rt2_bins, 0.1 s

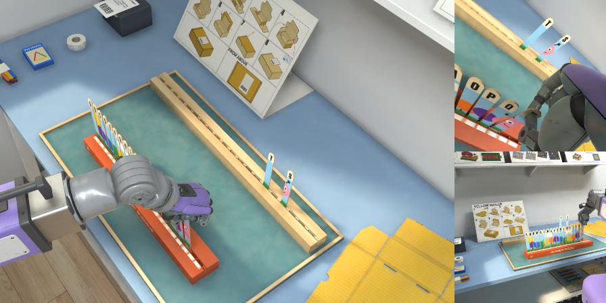R 660 -17 148, -5 -5 -100, 99 14 -6, 0, tips 18 41 103, 20 52 102, 7 32 71, -8 28 65, -17 31 57. Base. Camera 464 -601 1101, 27 58 -77, 92 -38 4

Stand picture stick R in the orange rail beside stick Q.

0 128 128 126 128 128 128 255 128 128 128 128 128 128 128 128 128 128 128 128 128 128 128 128 128 128
